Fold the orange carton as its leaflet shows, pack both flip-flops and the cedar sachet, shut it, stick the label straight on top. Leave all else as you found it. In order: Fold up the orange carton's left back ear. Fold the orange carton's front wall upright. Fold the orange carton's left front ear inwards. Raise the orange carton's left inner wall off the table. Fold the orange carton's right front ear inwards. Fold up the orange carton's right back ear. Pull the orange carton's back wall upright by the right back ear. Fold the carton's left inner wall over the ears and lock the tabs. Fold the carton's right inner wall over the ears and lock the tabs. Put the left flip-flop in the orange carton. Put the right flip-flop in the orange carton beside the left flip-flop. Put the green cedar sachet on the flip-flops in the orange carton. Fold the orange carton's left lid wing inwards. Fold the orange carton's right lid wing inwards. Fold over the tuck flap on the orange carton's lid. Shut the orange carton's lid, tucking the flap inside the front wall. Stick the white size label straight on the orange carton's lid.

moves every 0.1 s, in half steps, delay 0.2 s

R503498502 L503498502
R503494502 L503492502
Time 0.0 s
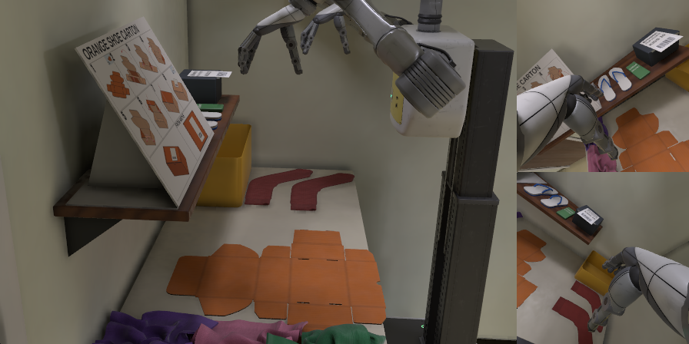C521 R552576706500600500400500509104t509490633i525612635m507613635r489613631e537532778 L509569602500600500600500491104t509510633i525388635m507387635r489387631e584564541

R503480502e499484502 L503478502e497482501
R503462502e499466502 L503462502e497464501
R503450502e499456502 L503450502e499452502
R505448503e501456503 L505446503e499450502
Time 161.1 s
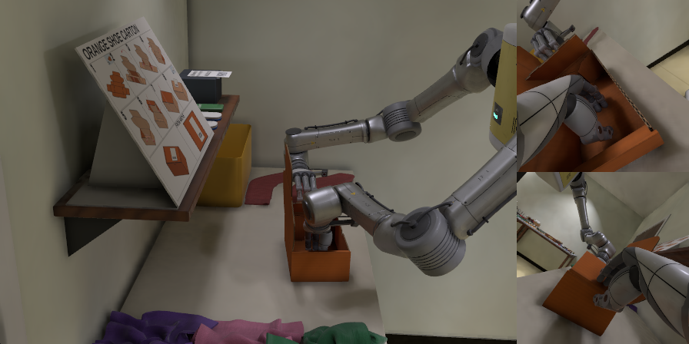C521 R539677647502570428502428431026t515529634i525571635m506571635r489572631e612629701 L543697607500600500498500400039t514478633i525423634m507424634r489421632e581632507

R493514481539500500500i500499500
R497512486539500500500m500499501
R501512488538500501500
R500514490539500502500i500499500
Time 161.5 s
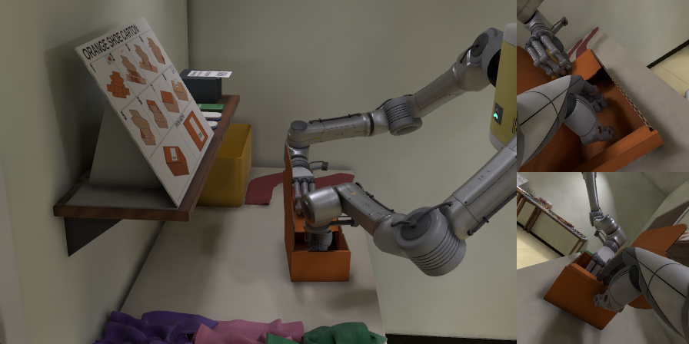C521 R537681643502587451502451413027t515529634i525572635m506573635r489572631e613624706 L543697607500600500498500400039t514478633i525423634m507424634r489421632e581632507

R500520490539502502500
R501522491537502503500i500499500m500499500
R508526491529502507500
R518532495520504513500e518498512
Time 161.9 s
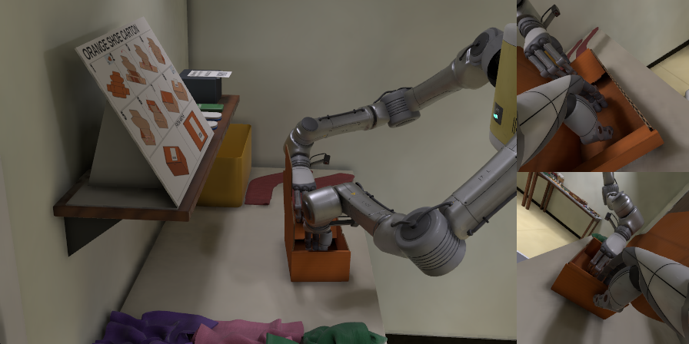C521 R537684642500597477502477403027t515529634i525572635m506572636r489572631e611619709 L543697607500600500498500400039t514478633i525423634m507424634r489421632e581632507

R523538498513506516500m500499500
R518536498510506514500i500498500
R513536499508504510500m500498499
R507534500506500509500
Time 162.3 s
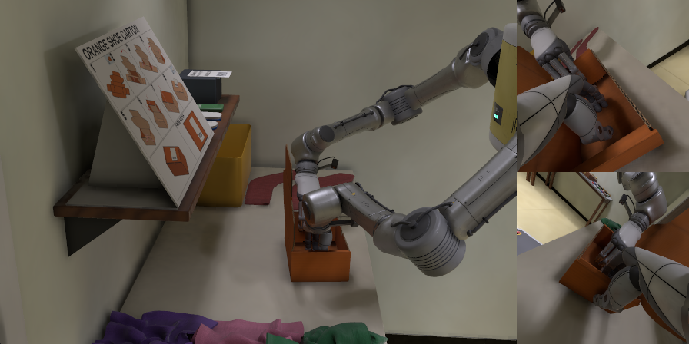C521 R540690641493599490500490401027t515529634i525573636m506573636r489572631e614619711 L543697607500600500498500400038t514478633i525423635m507424634r489421632e581632507

R504528501504500505500m500497499
R502516501
R501508503t500501500i500497499
hold
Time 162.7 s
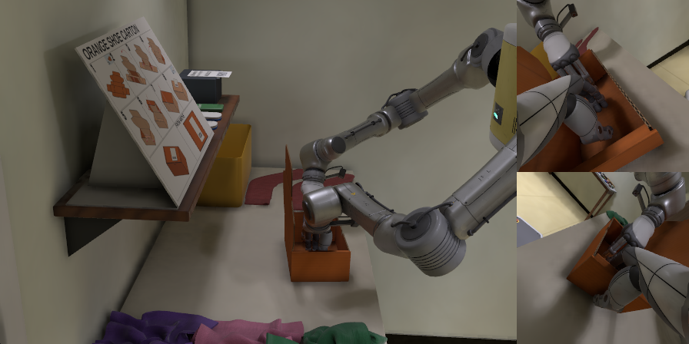C521 R541696641486599494499494400027t515529634i525572636m506572635r489572631e617622710 L543697607500600500498500400038t514478633i525423635m507424634r489421632e581632507

hold
R500504507t501506499i499496499r500498500
R499504509t502519494i499489497m500495498r500494500
R499504509t503531489i498482495m500491497
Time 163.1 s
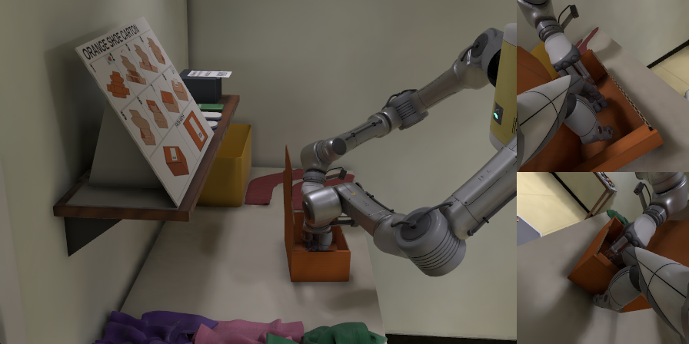C521 R541696641486599494499494400026t515529634i525572635m506572635r489572631e618622710 L543697607500600500498500400038t514478633i525423635m507424634r489421632e581632507

Rt503531487i498480493m500489496r500494498
Rt502528489m500490497r500493497
R501498498500500500500t501525490i498483494m499491497r500493498
Rt501525490r500495499
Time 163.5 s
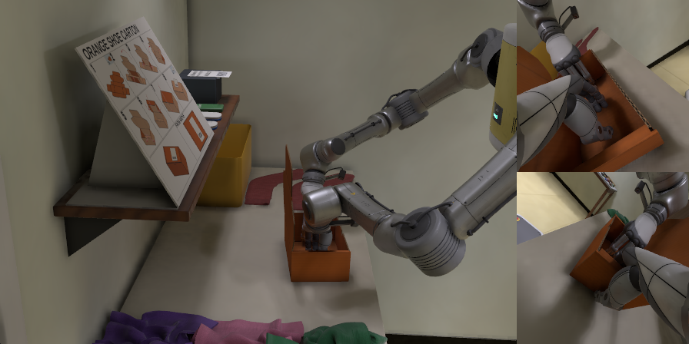C521 R541697643486599494499494400012t517538632i525566634m507567634r489568632e618622710 L543697607500600500498500400039t514478633i525423634m507424634r489421632e581632507

Rt501526489i498484494m499491497
R502498501t501527489i498483494r500495498
R501498503t501527489
Rt501526488i497483493m500491496r500495498
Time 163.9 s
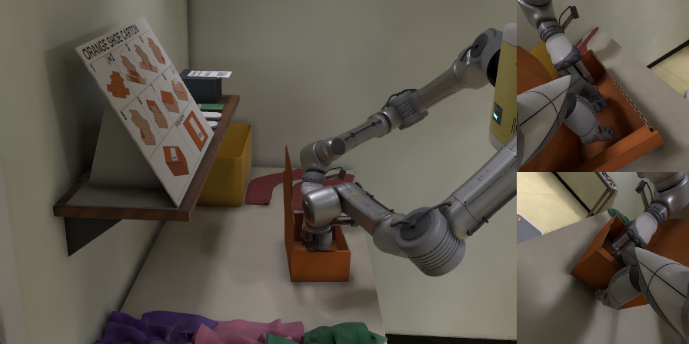C521 R541697643486599495499495400009t517540632i525564634m506565634r489565631e618622711 L543697607500600500498500400039t514478633i525423634m507424634r489421632e581632507

Rt500526489i496482493m500490496
Rt500526489
Rt500526489m500490496r500495498
Rt500526489
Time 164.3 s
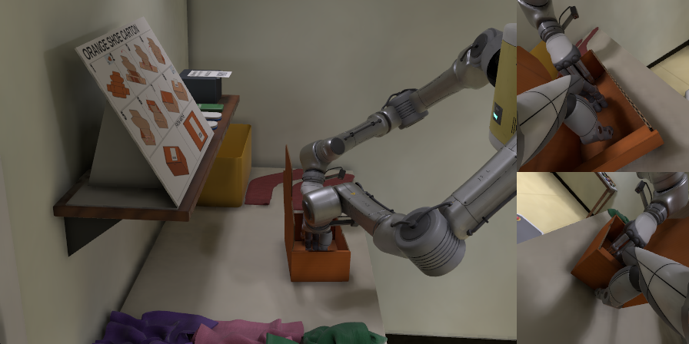C521 R541697644486599495499494400006t517541632i525563635m506564634r489565631e618622711 L543697607500600500498500400039t514478633i525423634m507424634r489421632e581632507

R501498498t499526489
R498496499499500504500t499515495i499491497m500495498r500498499
R495494497499500516500t500501500i500499500m500499500r500499500
R491492499496500527500t500499500i500501500m500501500r500501500
